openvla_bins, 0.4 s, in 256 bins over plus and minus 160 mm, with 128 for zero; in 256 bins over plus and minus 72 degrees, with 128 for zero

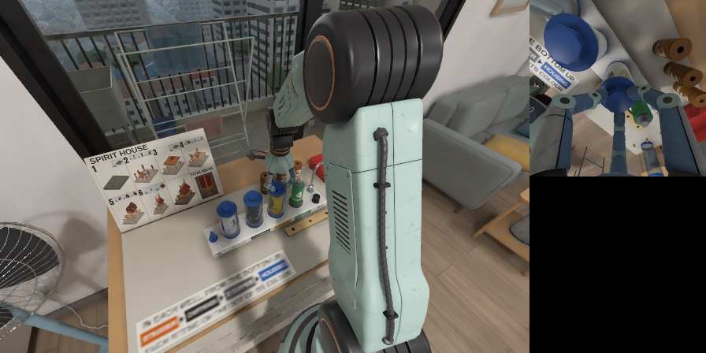R 44 28 745, 0 70 71, 65 -54 53, 32, tips 0 -24 145, 23 9 145, -19 14 145. Base. Camera 749, 0 -70 -71

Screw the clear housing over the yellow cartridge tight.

128 128 128 128 142 142 31 128 128 128 127 129 128 127 126 129 128 128 128
